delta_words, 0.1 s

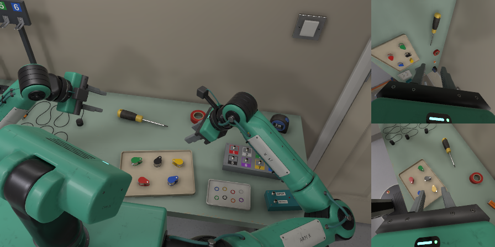R 54 768 662, -53 80 28, 41 -5 91, 42. L -228 707 726, 60 68 41, 19 -62 76, 40. Camera 961, 3 74 67, 100 -4 0

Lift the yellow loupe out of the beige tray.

R left 9 down 52 away 4 tipnear 2 ccw 6 tipright 3 L right 42 down 1 near 31 tipaway 7 tipleft 5
